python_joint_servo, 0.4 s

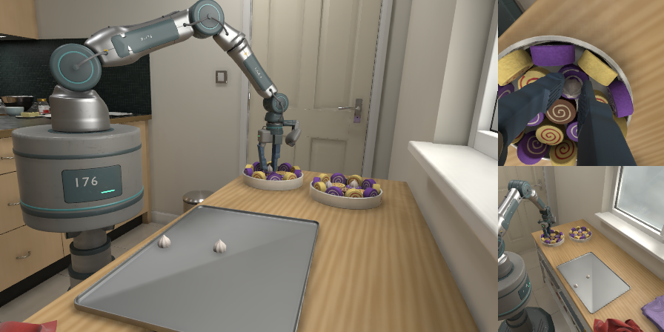R joints -80 60 79 0 41 96, 141 641 41, 0 0 -100, 28 96 0, 25. Torso joints 231. Base. Camera 1081 -135 335, -79 56 -23, 57 82 3
arm.servo_j([-1.400, 1.042, 1.380, 0.000, 0.714, 1.681])
arm.gripper.move(0.025)
torso.move(0.231)
base.move(0.000, 0.000, 0.000)

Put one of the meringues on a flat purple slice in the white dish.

arm.servo_j([-1.400, 1.045, 1.374, 0.001, 0.720, 1.679])
arm.gripper.move(0.032)
